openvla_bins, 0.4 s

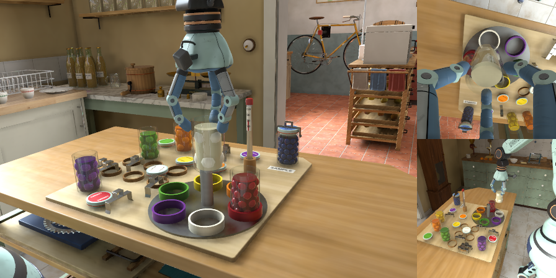R -1 -31 606, 5 95 30, -65 -20 73, 51, tips 0 -35 146, 30 18 146, -27 16 146. Base. Camera 366, -4 -95 -30

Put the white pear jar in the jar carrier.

123 186 142 127 132 130 65 128 128 128 129 127 128 128 128 128 128 128 128
